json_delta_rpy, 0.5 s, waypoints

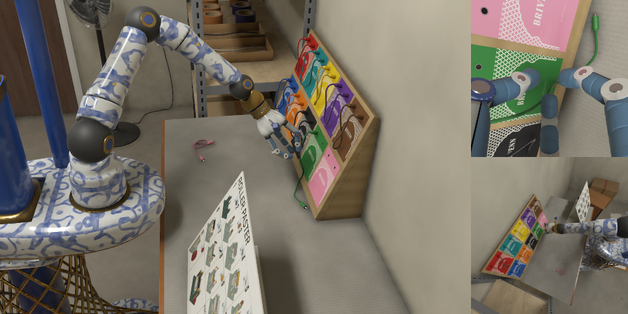R 644 141 150, 59 -28 -76, -71 26 -65, 21, tips 0 -19 147, 16 9 146, -16 9 147. Base. Camera 326 -1026 963, 10 81 -57, 99 -13 -1

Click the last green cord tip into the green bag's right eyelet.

{"arm": {"position": {"x": -0.9, "y": -57.7, "z": -57.7}, "rotation": {"roll": 6.4, "pitch": 8.6, "yaw": -30.7}, "thumb": {"thumb_x": 0.0, "thumb_y": -0.6, "thumb_z": 0.0}, "index": {"index_x": -0.5, "index_y": 0.3, "index_z": 0.1}, "middle": {"middle_x": 0.1, "middle_y": 0.0, "middle_z": 0.0}}, "base": {"forward": 0.1, "left": 0.0, "turn_left": 0.0}}
